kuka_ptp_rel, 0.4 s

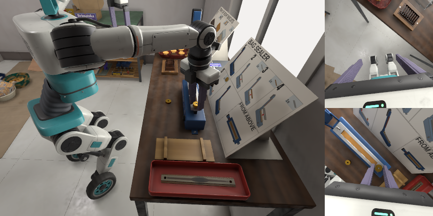R joints 32 121 -38 97 -64 78 -4, 309 -596 99, 13 -1 -99, -13 -99 0, 33. L joints 127 13 -92 90 -54 97 -102, 373 6 210, 0 0 -100, 0 -100 0, 128. Torso joints 214. Base. Camera -115 -870 504, 51 55 -66, 74 -67 1

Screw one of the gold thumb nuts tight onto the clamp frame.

R: PTP_REL {A1 -4.78, A2 -7.03, A3 9.40, A4 -5.03, A5 -5.38, A6 11.43, A7 -45.19}
